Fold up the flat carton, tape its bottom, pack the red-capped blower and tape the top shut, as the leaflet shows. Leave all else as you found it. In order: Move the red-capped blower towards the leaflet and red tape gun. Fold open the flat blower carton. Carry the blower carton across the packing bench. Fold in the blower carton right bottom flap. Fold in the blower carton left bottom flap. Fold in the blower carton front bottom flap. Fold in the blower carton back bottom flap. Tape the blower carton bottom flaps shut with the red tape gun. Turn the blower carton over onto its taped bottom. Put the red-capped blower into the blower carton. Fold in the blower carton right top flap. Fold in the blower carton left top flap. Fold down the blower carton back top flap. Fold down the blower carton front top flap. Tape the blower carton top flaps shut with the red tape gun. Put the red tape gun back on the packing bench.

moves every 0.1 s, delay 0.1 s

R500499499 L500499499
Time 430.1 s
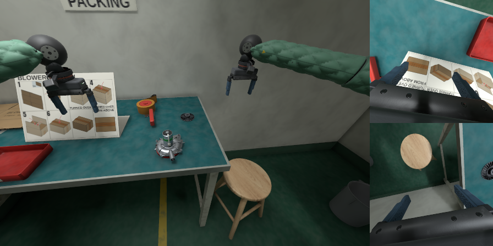C536 R571573411500600500401500490110e660536322 L396571364500600500400500490110e313536270 E494536

E510501
E535502
E569504
E600505
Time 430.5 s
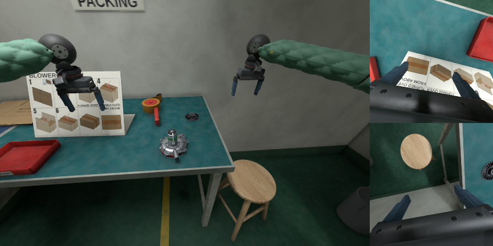C537 R584573405500600500400500497110e666536311 L405571371500600500400500497110e316536283 E498536

E616506
E614506
E591505
hold
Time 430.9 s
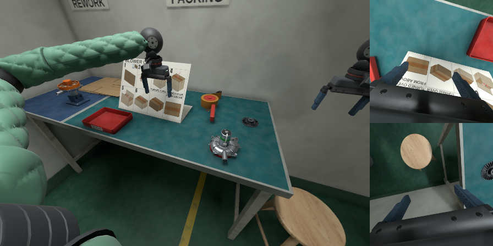C538 R653573350500600500409500541110e686535229 L478571397500600500409500541110e360535357 E523537

hold
hold
hold
hold
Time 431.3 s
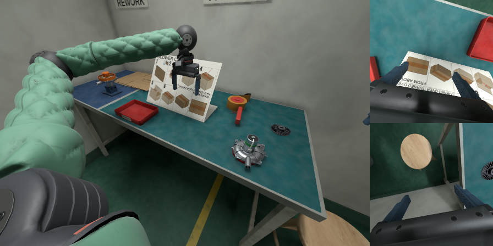C538 R669573328500600500415500553110e685535203 L502570398500600500415500553110e379535375 E531538

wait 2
R494506500505504505500 L511499488500500500460
R489514502509509510500 L521499477500500500460
R488519502511511512500 L528499470500500500460
R488519504511510513500 L528499471500500500462
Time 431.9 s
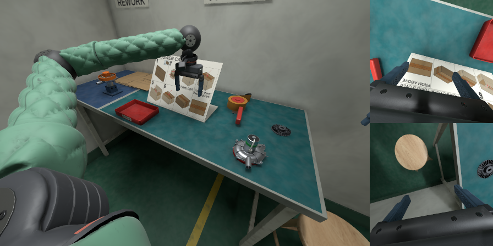C538 R667575328494600506419492558110e686538200 L506571394500600500415500553098e382534376 E531538

R487517505510510514500 L526500472e526491512
R486515506509510514500 L526500472
R485512506509510514500 L526500472
R486511505509510515500 L526500471
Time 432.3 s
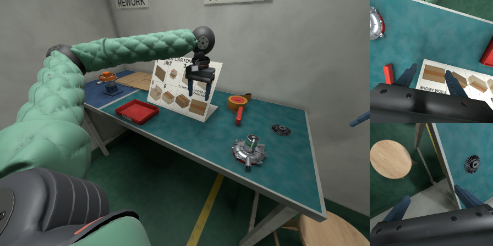C538 R661583331478595522432469566110e686545194 L517571382500600500415500553070e391531381 E531538

R486509505509509516500e500513490 L526500472
R486506505508509516500 L526500472e532492511
R485504505508509516500e500513491 L526500471
R486501505508508516500 L525498472
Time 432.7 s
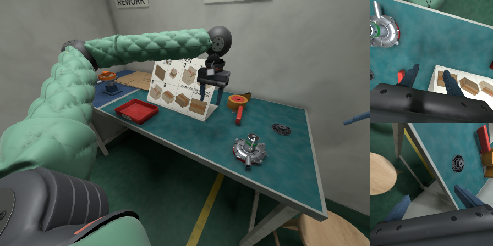C538 R656587334462585537450448569110e686549187 L528571371499600500415500553060e403527385 E531538

R487501504508508516500 L525501472
R487496505507508516500 L526499473
R487495504507508517500 L526501472e537491508
R488494504507508517500 L525501472
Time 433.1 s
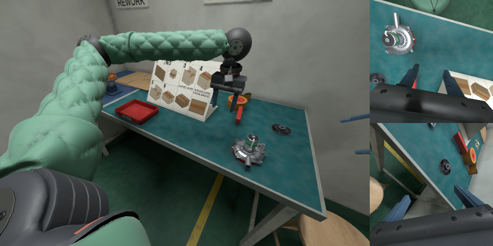C538 R651588336451572549469433568110e686555182 L537571361500600500415500553060e416524389 E531538

R490491503507508517500 L525500472
R492491503507507517500 L525500472
R493489504507507517500 L525500473
R493488504507508517500 L525500473
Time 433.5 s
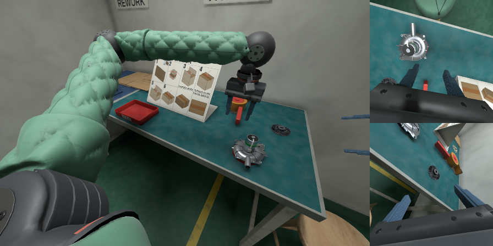C538 R647586338441551563498421562110e685560177 L550573348500600500415500553060e431521391 E531538

R495487503506508516500 L525500473e540494501
R498486502506508516500 L523500474
R500485503506509517500 L515499482
R501485503506509517500
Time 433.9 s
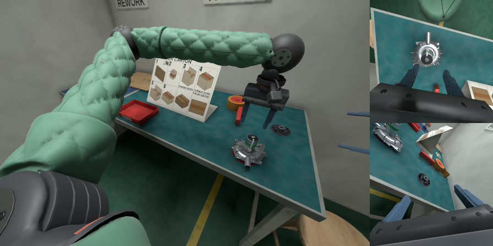C538 R645581339439531573523419553110e684564172 L560573337500600500415500553060e446518391 E531538

R502485504506509517500
R504485504506509516500
R506487504505510516500
R508487503505510516500
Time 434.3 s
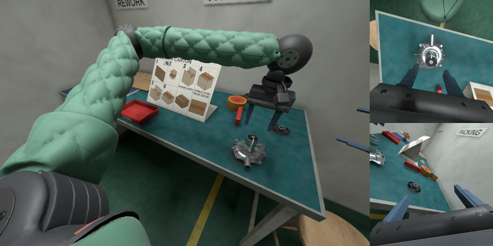C538 R647575341445510583548423542110e683570169 L561573335500600500415500553060e448517391 E531538

R510488503504511516500e497519499
R511490504503511516500e497521499
R510492505502511516500e496526502
R510495505502511516500e495530503
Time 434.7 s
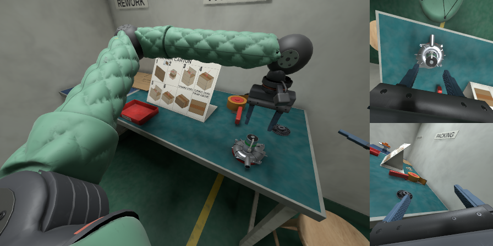C538 R651571342457494590570435529110e681576167 L562573335500600500415500553060e448517391 E531538

R509497505501511516500e494532504
R507499506499510517500e493536507
R502499508498508518500e492539511
R497498510499507518500
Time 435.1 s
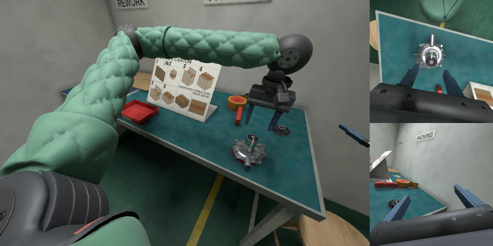C538 R655571344472486595585450518110e679588167 L562573335500600500415500553060e448517391 E531538

R492493512500506518500
R488491514500506518500e489544526
R485493516497505516500
R483499516493503512500
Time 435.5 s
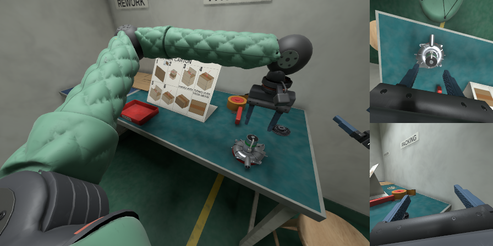C538 R654569350487481597597478509110e675603173 L562573335500600500415500553060e448518391 E531538

R487499510494501507500
hold
hold
hold
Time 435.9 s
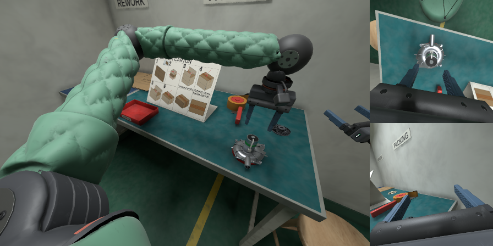C538 R649569354491487599599490508110e676605179 L562573335500600500415500553060e449517391 E531538

hold
hold
R498497500
R498496500 L497498499
hold
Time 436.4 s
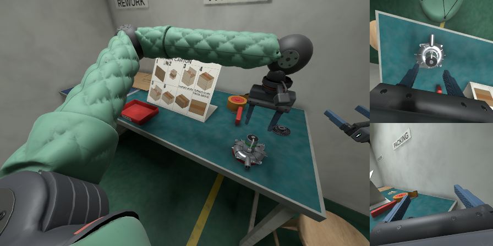C538 R649569354491487599599490508110e676604179 L562573335500600500415500553060e449517391 E531538

L498498500
R498498500
hold
L499504499
L498519498
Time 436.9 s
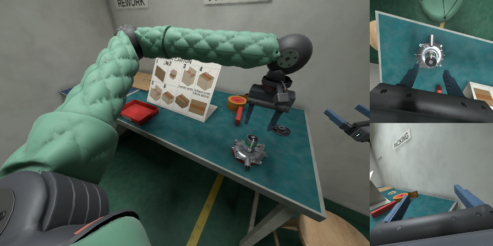C538 R649569354491487599599490508110e676604179 L561573335500600500415500553060e448517391 E531538

L498533498
L498535499
L498529499e506515503
L498525499
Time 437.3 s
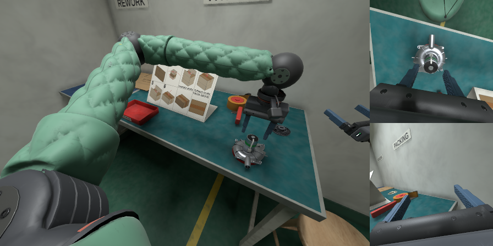C538 R649569354491487599599490508110e676604179 L561584335500600500415500553060e449523392 E531538

L499521499
L499512499
hold
hold
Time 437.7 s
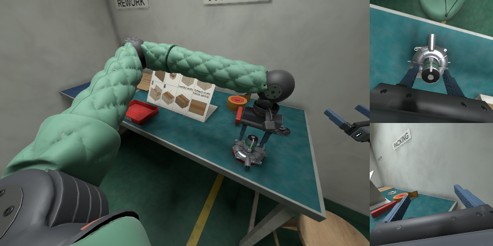C538 R649569354491487599599490508110e676604179 L561593334500600500415500553060e450527393 E531538

hold
hold
L499498500501500500460
L499498500501500500460
L499499500500500500460
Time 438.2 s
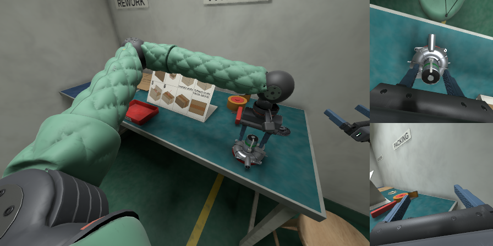C538 R649569354491487599599490508110e676604179 L561593334500600500415500553053e450527393 E531538

L498499500500500500490
L498499500500500500490
L499499500500500500490
hold
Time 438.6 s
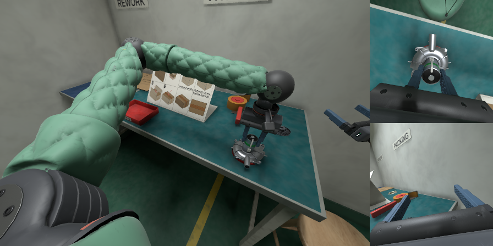C538 R649569354491487599599490508110e676604179 L561593335500600500415500553039e450527393 E531538

L499495499
L499489499
L499475499
L498461500
L499464500
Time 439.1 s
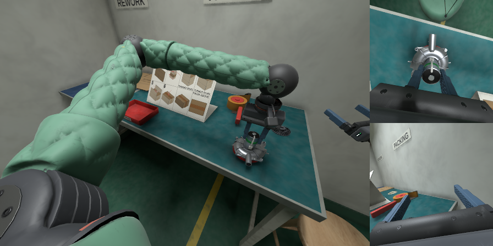C538 R649569354491487599599490508110e676604179 L561589334499600500415499553039e450525392 E531538

L499481500
hold
hold
R499496500495501506460 L486497508e486502500
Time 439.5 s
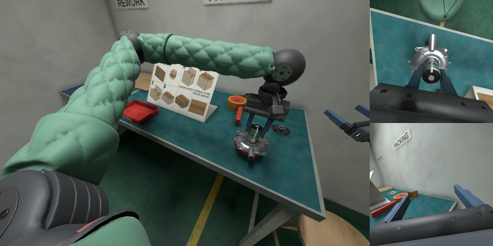C538 R649569354491487599599490508110e676604179 L561580335500600500415499553039e449521392 E531538

R499493499491501513460 L473497516e469505500
R498490499489501516460 L465496521e459508500
R498492499489501516460 L466497520e461509499
R500492499488502515475 L467497520e462509497
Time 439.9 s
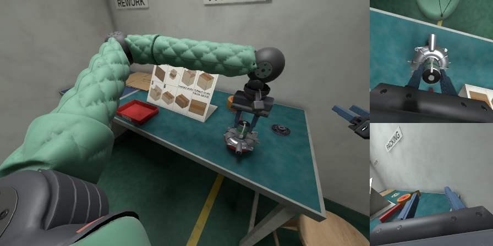C538 R649566354494497600599508506055e679597179 L551580341500600500415500553039e438523392 E531538

R500493499488503516500 L467498520e461510496
R500491499488503516500 L467498520e460510495
R499492500489504516500 L467497520e461510494
R499491499489505515500 L466497521e461510492
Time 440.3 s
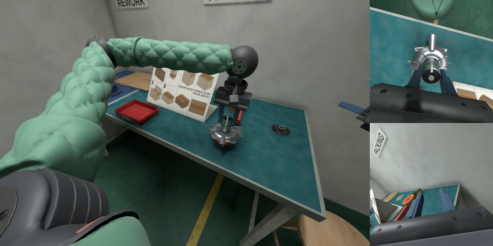C538 R650564354496510599596529501040e681588181 L540580348500600500415500553039e421526390 E531538

R498492499489505515500 L466497520e462510491
R498493499489506515500 L467498520e464510490
R498494499490507516500 L467499520e464510489
R496495499490508515500 L470503519
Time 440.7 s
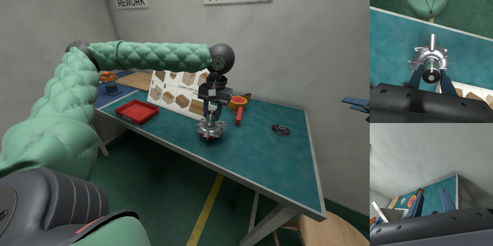C538 R650562354500527596585551486040e683585185 L525580358500600500415500553039e404529386 E531538

R495496499490508515500 L473509516
R493499500490509514500 L483518510
R492500499490510514500 L492525504
R491501499491510514500 L498522500
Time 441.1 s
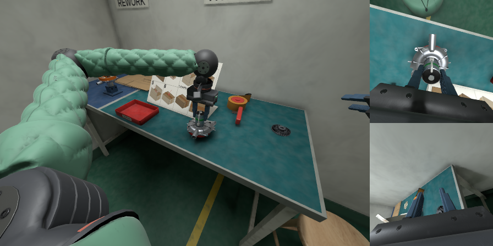C538 R648561354505540591569565468040e684584191 L516586364500600500415500553039e392535382 E531538

R492500499492510513500 L499515499
R494499499494507508500
L500500498
hold
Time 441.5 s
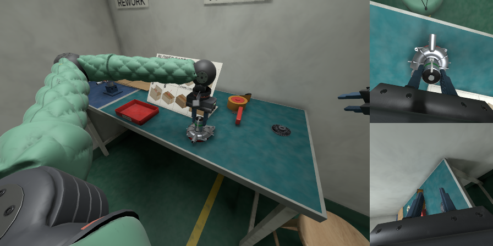C538 R645562354508550586555570454040e684584199 L516593364500600500415500553039e391538382 E531538

L500498499
R500499499
hold
R500499498
R500499498
hold
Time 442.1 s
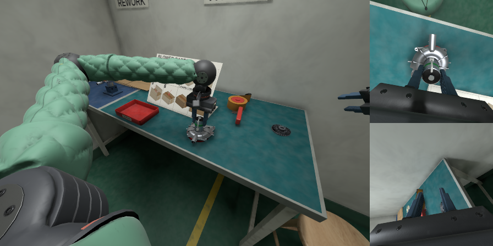C538 R645562354508550586555570454040e684584199 L516593364500600500415500553039e391538382 E531538

R500499499
hold
hold
R496499499497504505500 L499499499500500500520
R492500498493509511500
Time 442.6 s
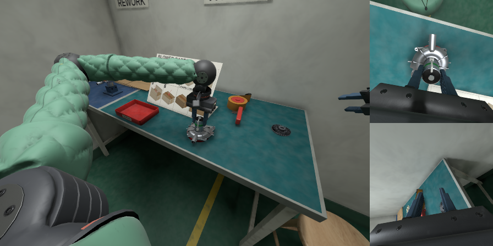C538 R646562353508550586555570454040e684584198 L516593364500600500415500553039e391538382 E531538

R490500499492512513500
R490501499492514512500
R491501499492514511500 L500499499
R491500498492514511500 L500497499
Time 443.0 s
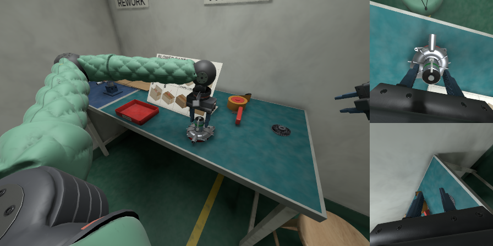C538 R642563353513561578532572438040e683584206 L516593364500600500415500553059e391538382 E531538

R491500498492515511500 L500486499e503494501
R491500498493515510500 L499473499e502487499
R491499498493516510500 L500465499
R492500497493516510500 L500465499
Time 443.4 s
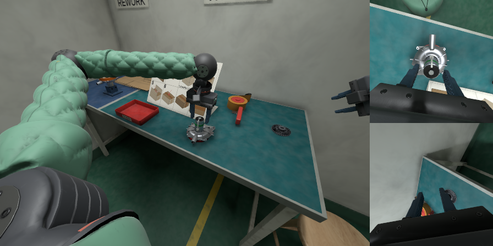C538 R639564353517570569510569428040e682583216 L516588364500600500415500553059e391535381 E531538

R492499498494516509500 L500465499
R491500498494516508500 L500466499
R491500497494517507500 L500466499
R491500497494518506500 L500467499
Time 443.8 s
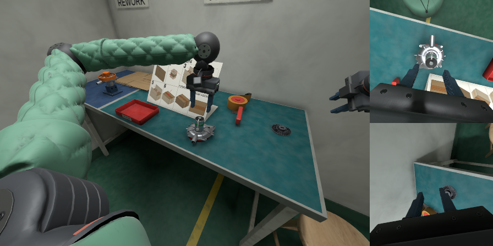C538 R635564352523579557480561423040e681582227 L516572364500600500415500553059e392530381 E531538

R492500497494518506500e497486520 L500479499
R491500498495518506500e500472515
R491498497495518506500e502464511 L499498499
R491499497495517506500e501466510
